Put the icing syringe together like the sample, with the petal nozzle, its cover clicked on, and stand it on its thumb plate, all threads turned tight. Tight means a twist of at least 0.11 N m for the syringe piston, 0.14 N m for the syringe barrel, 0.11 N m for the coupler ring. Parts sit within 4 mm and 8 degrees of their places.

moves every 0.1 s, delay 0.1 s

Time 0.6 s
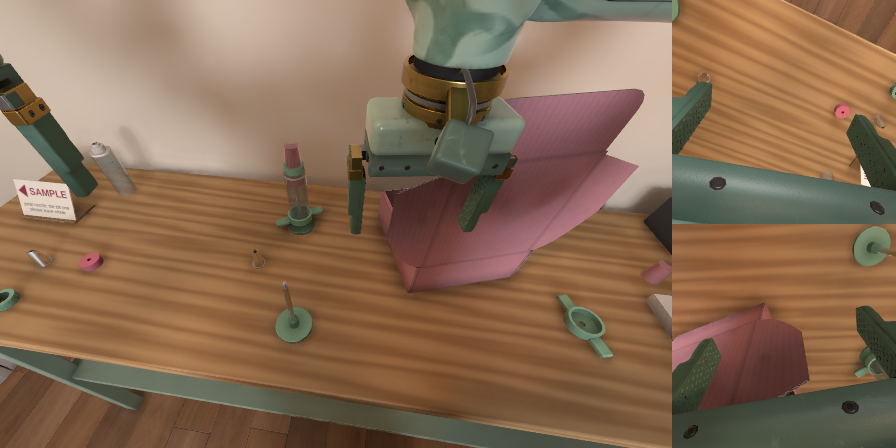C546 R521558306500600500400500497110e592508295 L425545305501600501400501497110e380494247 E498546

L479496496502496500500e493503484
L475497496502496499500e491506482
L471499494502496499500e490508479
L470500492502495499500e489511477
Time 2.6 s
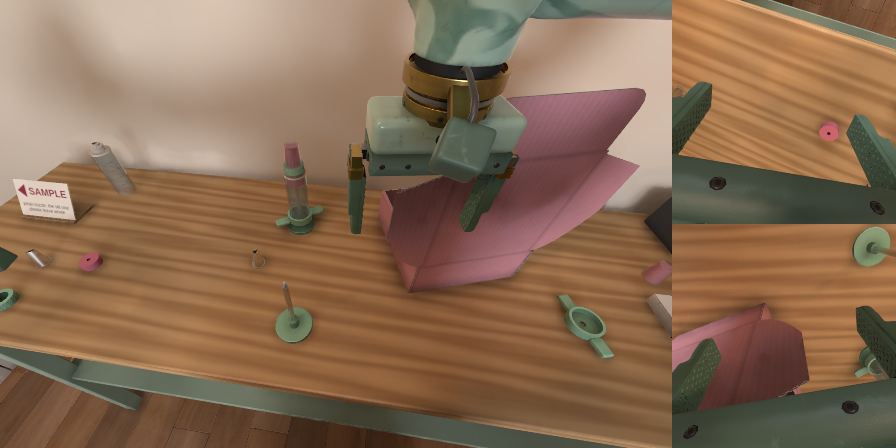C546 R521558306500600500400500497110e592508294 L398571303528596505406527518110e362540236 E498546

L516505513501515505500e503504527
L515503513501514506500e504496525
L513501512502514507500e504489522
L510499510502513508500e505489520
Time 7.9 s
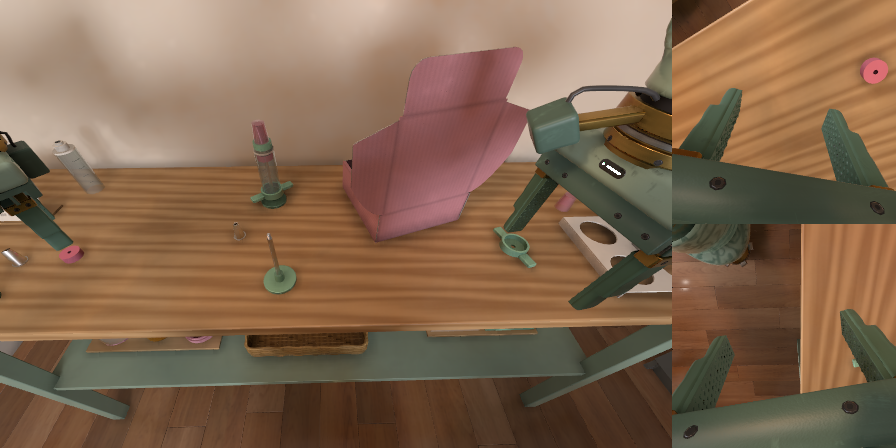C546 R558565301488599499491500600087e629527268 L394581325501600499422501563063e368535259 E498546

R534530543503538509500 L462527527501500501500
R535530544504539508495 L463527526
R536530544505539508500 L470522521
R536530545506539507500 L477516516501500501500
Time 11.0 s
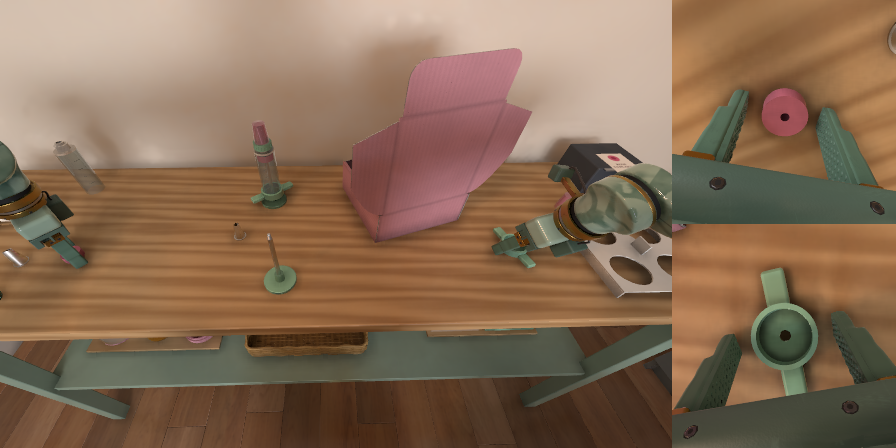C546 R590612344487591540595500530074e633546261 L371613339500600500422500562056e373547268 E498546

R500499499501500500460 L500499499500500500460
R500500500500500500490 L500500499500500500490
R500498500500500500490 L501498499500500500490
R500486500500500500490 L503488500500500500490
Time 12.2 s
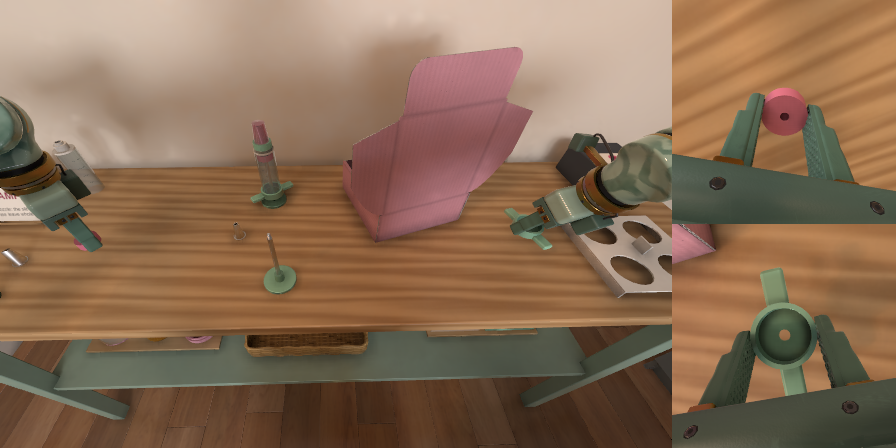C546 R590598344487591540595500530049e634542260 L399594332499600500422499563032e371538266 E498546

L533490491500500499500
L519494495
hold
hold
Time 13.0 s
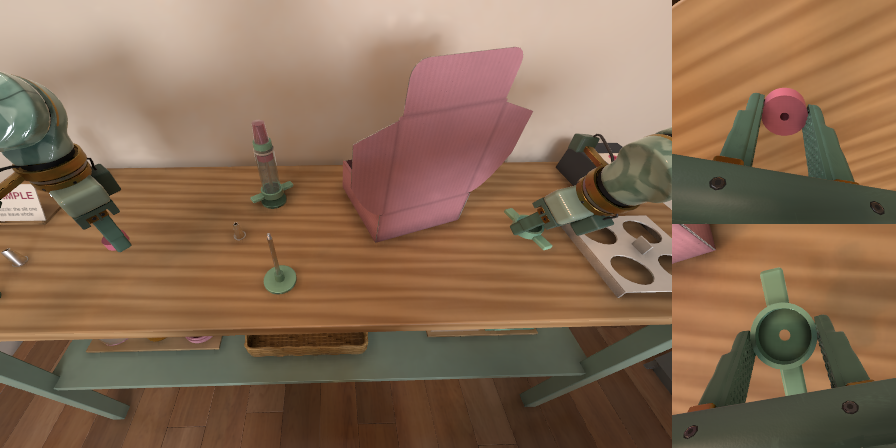C546 R590598344487591540595500530049e633542259 L411590329500600500422500563032e372537268 E498546

B499524478
B499533469
B499541461
B500549454
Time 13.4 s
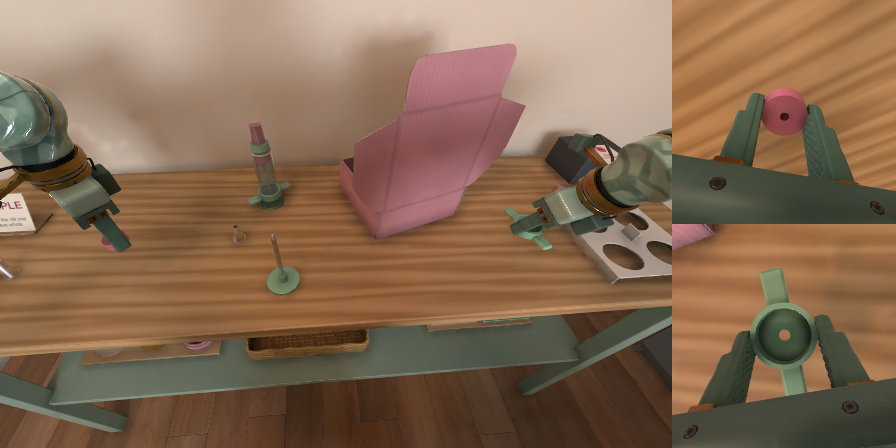C546 R590598344487591540595500530049e632542257 L411590329500600500422500563032e371537270 E498546

B500554449
B500557447
B500558446
B499558445
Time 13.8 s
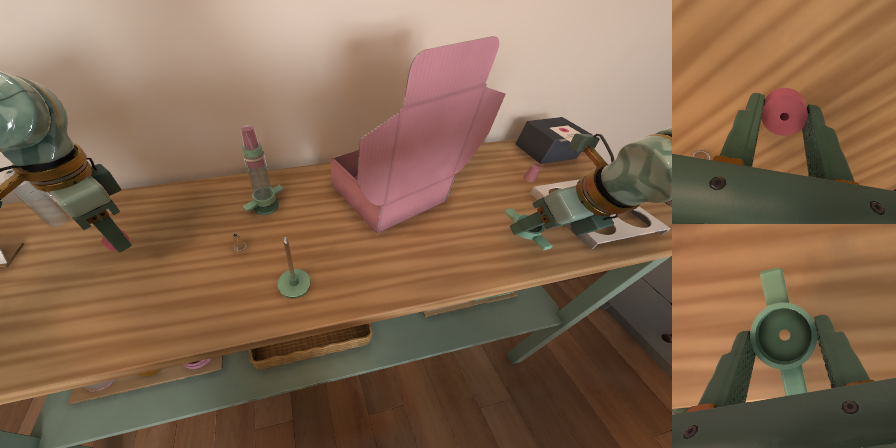C546 R590598344487591540595500530049e632542257 L411590329500600500422500563032e371537270 E498546

B499556447
B500553451
B500547457
B499539463
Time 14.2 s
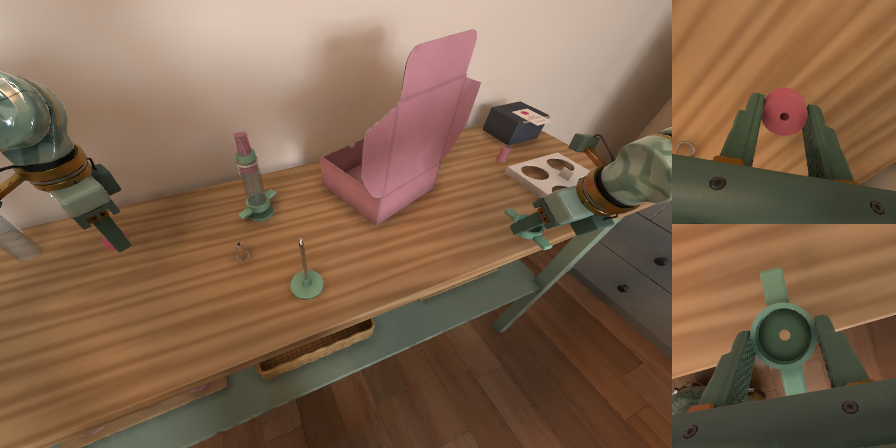C546 R590598344487591540595500530049e633542257 L411591329500600500422500563032e371537270 E498546

B499531471
B499522480
B499512489
hold
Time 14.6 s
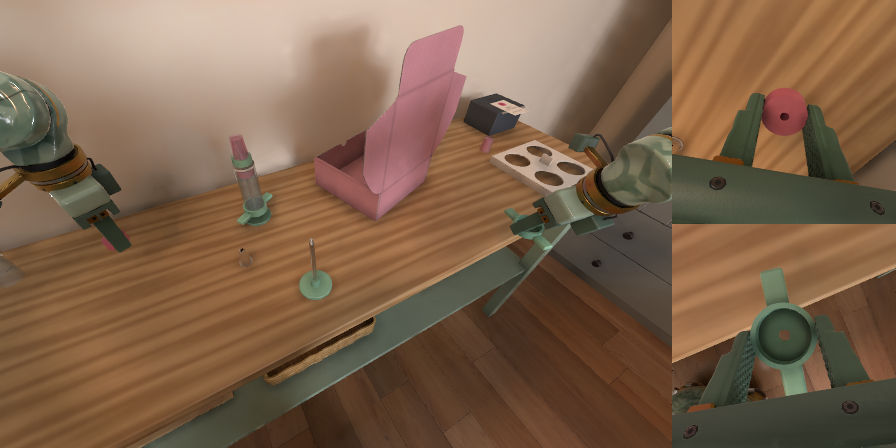C546 R590598344488591540595500530049e634542259 L411591329500600500422500563032e373537268 E498546

hold
hold
hold
E502501
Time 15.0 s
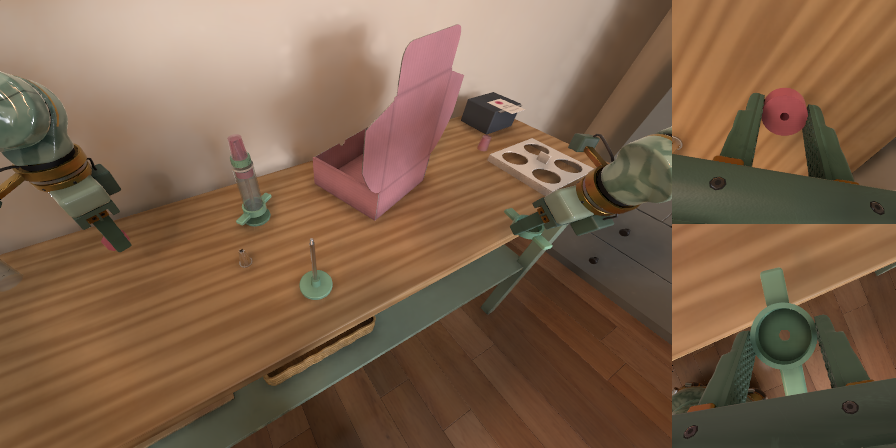C546 R590598344487591540595500530049e634542260 L411591329500600500422500563032e372537268 E498546

E519505
E548513
E579521
E597526
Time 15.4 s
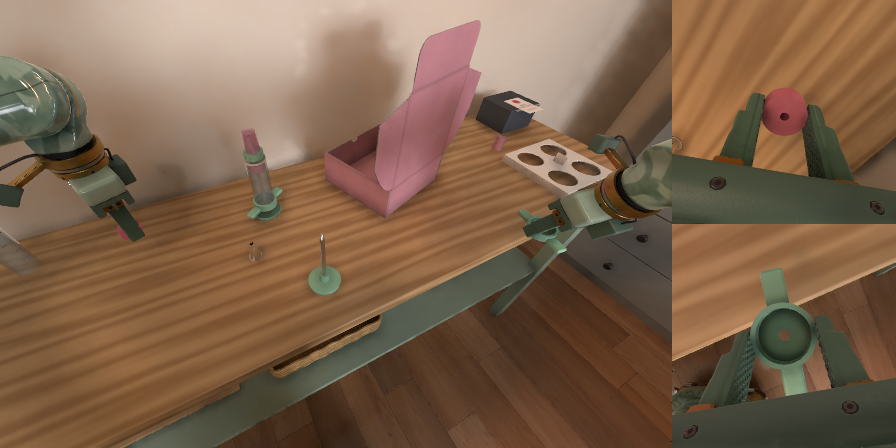C548 R602598333492591541598500519049e636541244 L422590339500600500430500571032e377536283 E505548

E594526
E571519
hold
hold
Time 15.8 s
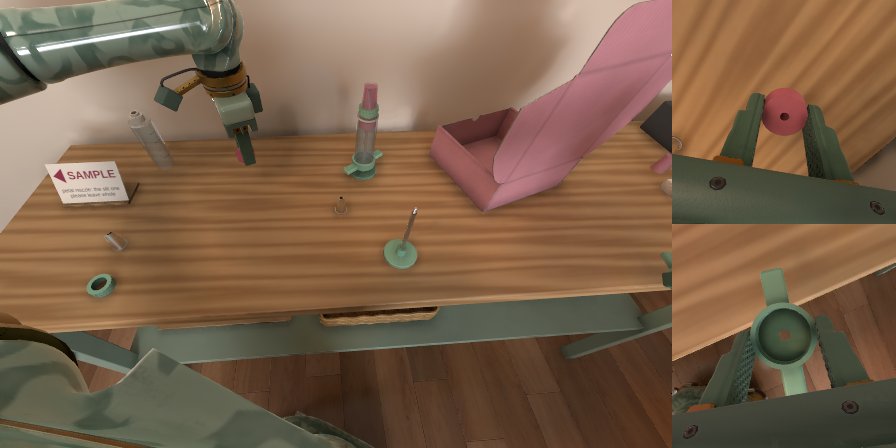C554 R631596290508591541598500482049e631539195 L466588361500600500461500592032e404535325 E527554

hold
hold
hold
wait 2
R487496503500495500500
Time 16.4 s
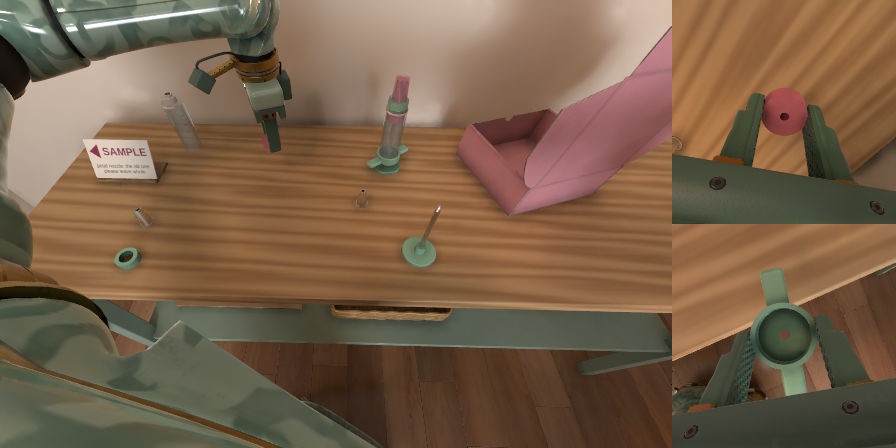C554 R633596285509591541598500478049e629539191 L471588363500600500464500593032e407535329 E529554

R473491506500489500500
R459487509500484500500
R450486512500480500500
R445484513500478501500
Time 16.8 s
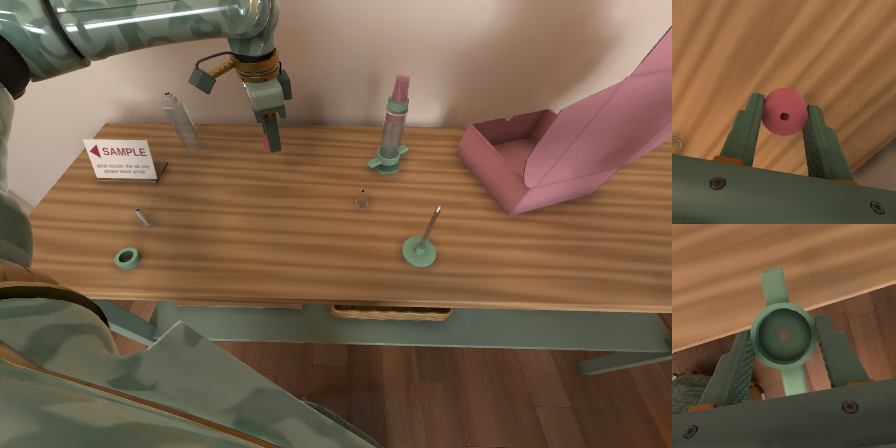C554 R619592289502591542600499497049e630538195 L471588363500600500464500593032e407535329 E529554

R444483513500478501500
R443483513500477501500e500492530
R443483513500477500500e499490533
R443483512500477500500e497488535
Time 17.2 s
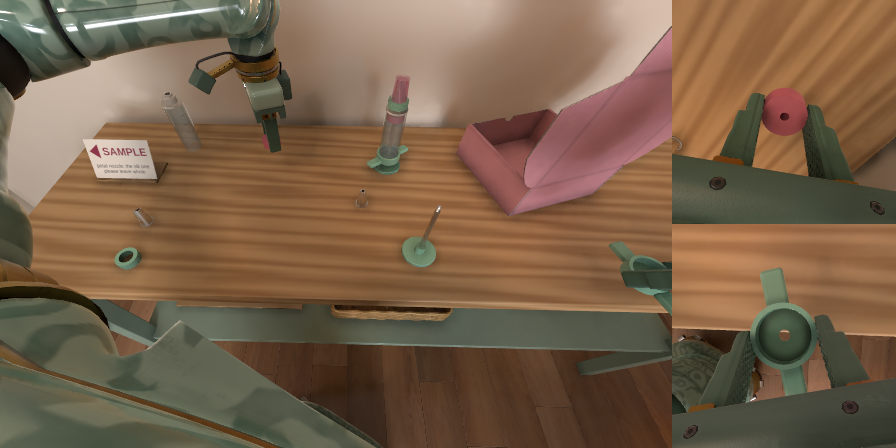C554 R595585294487591540595500531049e630535208 L471588363500600500464500593032e407535329 E529554

R444483512500477501500
R443483512500477501500
R443483512500477501500
R444483512500477501500
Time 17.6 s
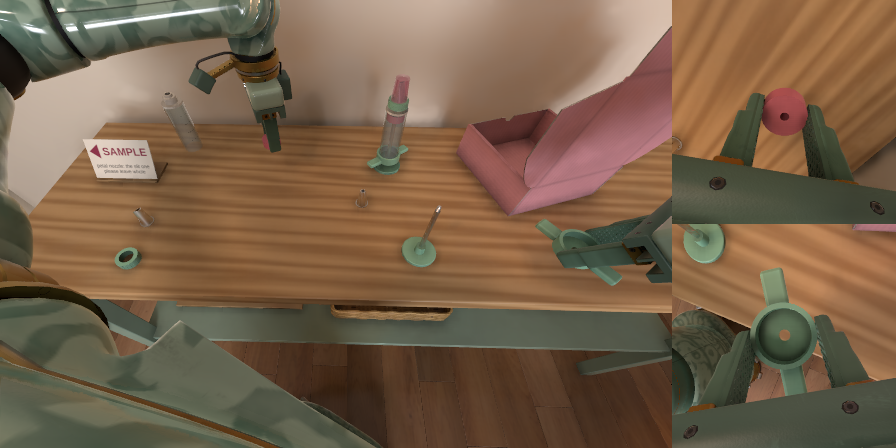C554 R570578300475591533579500562049e626530226 L471588363500600500464500593032e407535329 E529554

R445483512500478501500
R450487510501480501500
R458493508501483501500
R472499506500488500500
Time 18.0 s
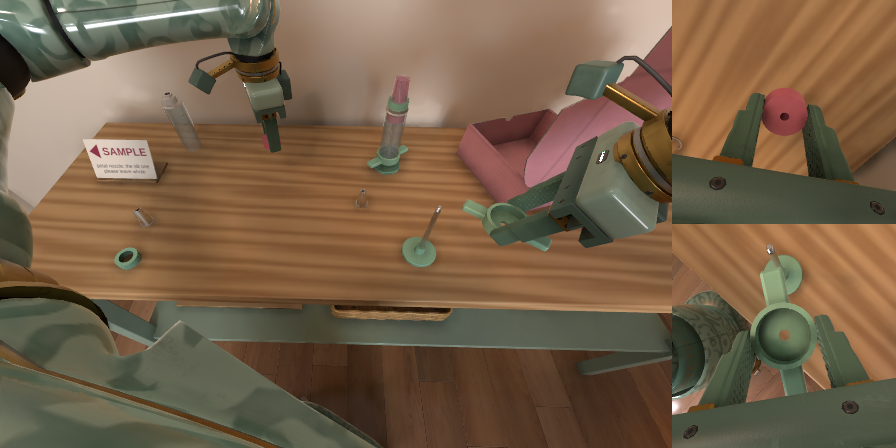C554 R547572304465591523555500583049e618527243 L471588363500600500464500593032e407535329 E529554

R484503503500494500500
R493503501501498501500
hold
R500500499500500500500
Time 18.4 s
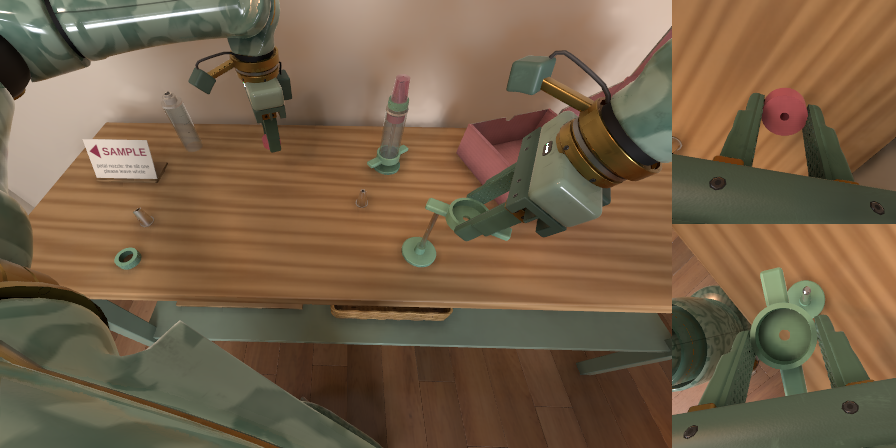C554 R541573306463591520548500588049e616528247 L471588363500600500464500593032e407535329 E529554

hold
R499500502
R495500512
R490501521
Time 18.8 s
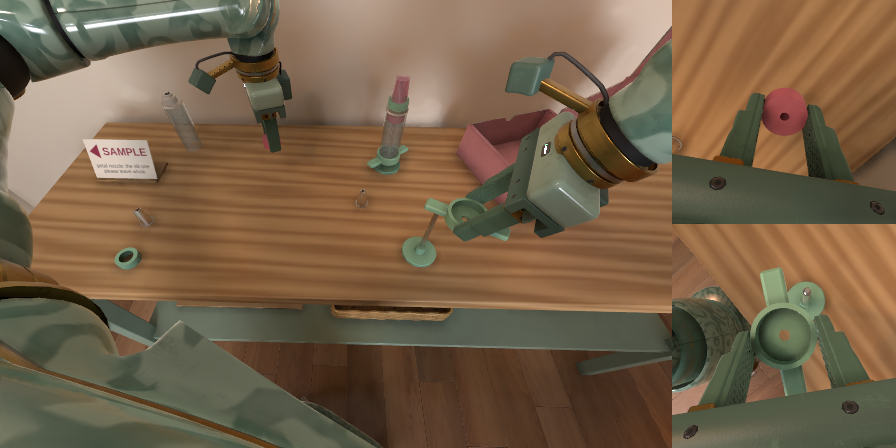C554 R540573307463591520548500588049e614528249 L471588363500600500464500593032e407535329 E529554

R490502522
R492503517
R496507508
R499510502
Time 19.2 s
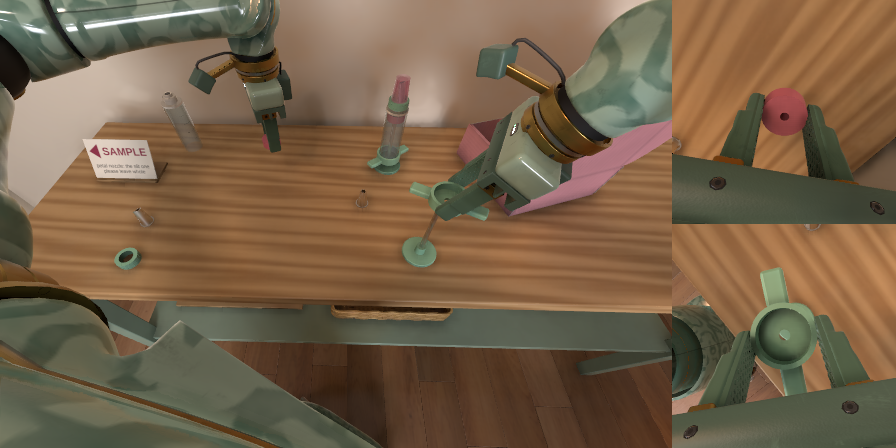C554 R536574315463591520548500588049e609529255 L471588362500600500464500593032e407535329 E529554

R500507499
hold
hold
hold
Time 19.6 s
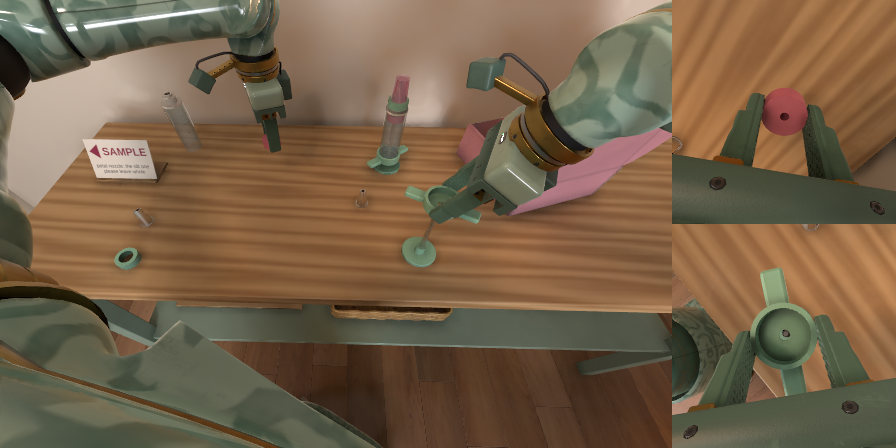C554 R536577315463591520548500588049e610530255 L471588363500600500464500593032e407535329 E529554

R500500500
R500502501
R500504500
R500505500
R500505499
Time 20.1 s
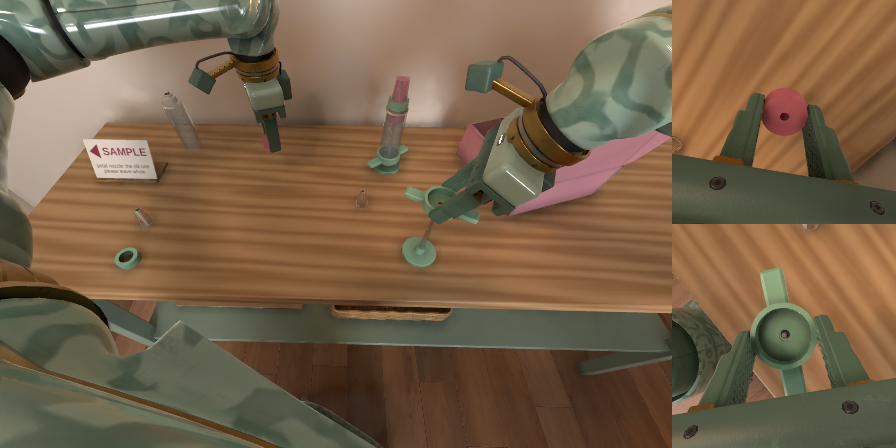C554 R536578316463591520548500588049e610531255 L471588363500600500464500593032e407535329 E529554

R500504499
R500504499
R500505499
R500504499
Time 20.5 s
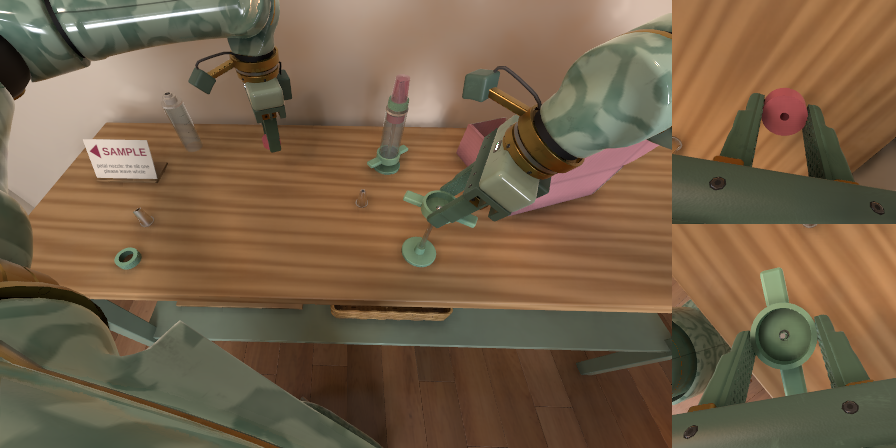C554 R536580316463591520548500588049e610532255 L471588363500600500464500593032e407535329 E529554

R500499500
hold
R499497499
hold
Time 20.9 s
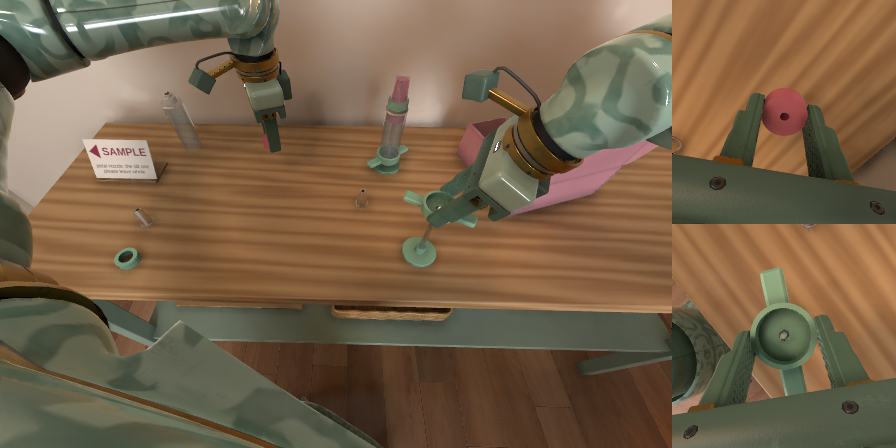C554 R536580316463591520548500588049e610532255 L471588362500600500464500593032e407535329 E529554

hold
hold
R500498500
R500496500
hold
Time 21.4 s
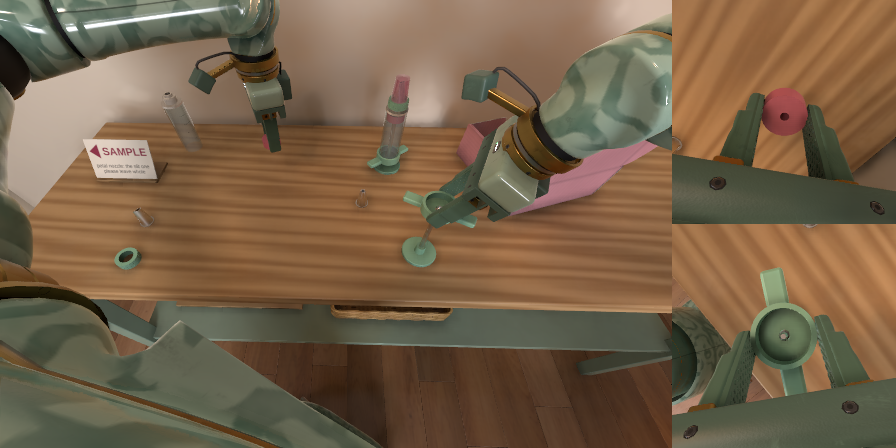C554 R536580316463591520548500588049e610531255 L471588363500600500464500593032e407535329 E529554

R500498499
hold
hold
R500500499
R500502499
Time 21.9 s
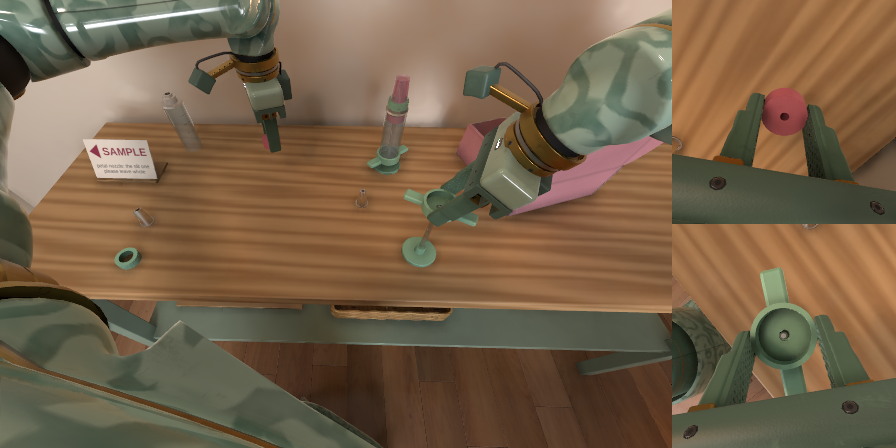C554 R536579316463591520548500588049e610531255 L471588363500600500464500593032e407535329 E529554

R500504499
R500504499
R499504499
hold
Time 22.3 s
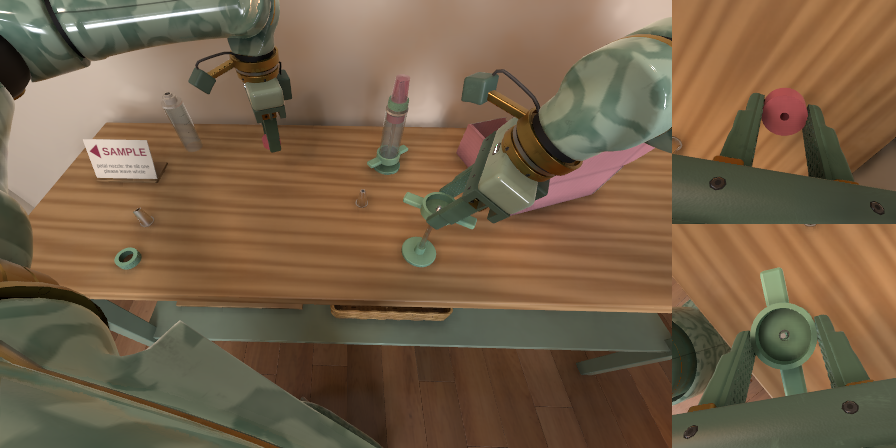C554 R536581315463591520548500588049e610532255 L471588363500600500464500593032e407535329 E529554

hold
R500500500
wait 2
R500499499
R500504499
R500512499
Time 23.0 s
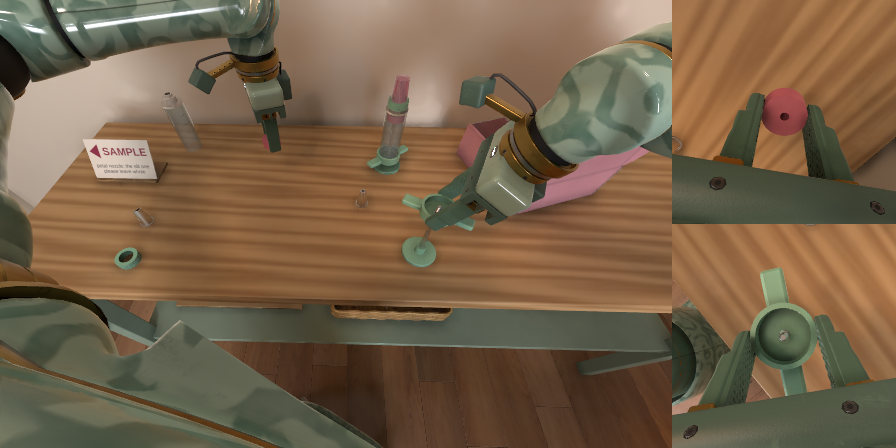C554 R536582315463591520548500588049e610533255 L471588363500600500464500593032e407535329 E529554

R500521500
R500528500
R500531499
R500530499
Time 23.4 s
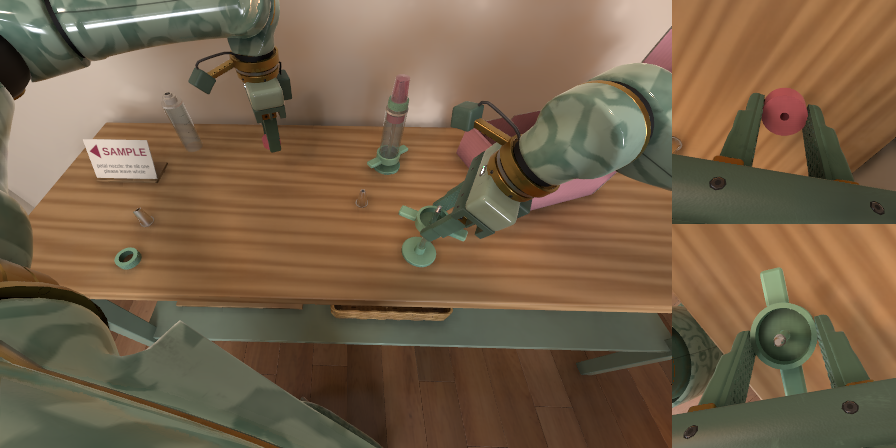C554 R536592316463591520548500588049e610540255 L471588363500600500464500593032e407535329 E529554

R500525499
R500519499
R500512499
R500508499
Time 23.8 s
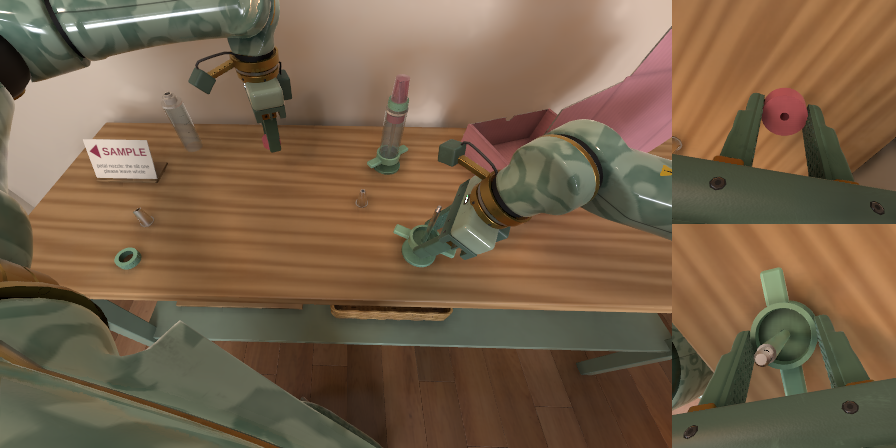C554 R536602316463591520548500588049e609545255 L471588362500600500464500593032e407535329 E529554

R500504499
R500501500
hold
hold
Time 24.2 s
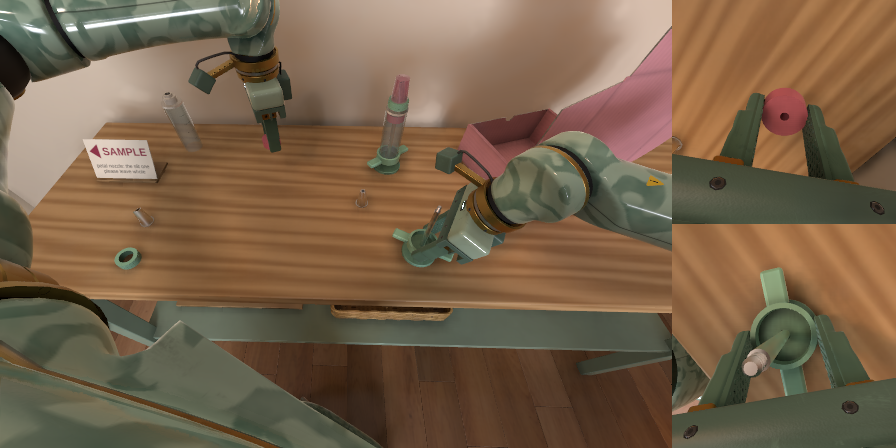C554 R536604316463591520548500588049e609545255 L471588363500600500464500593032e407535329 E529554

R500500499500500500513
hold
hold
hold
R500497499500500500503 L502499498500498500500
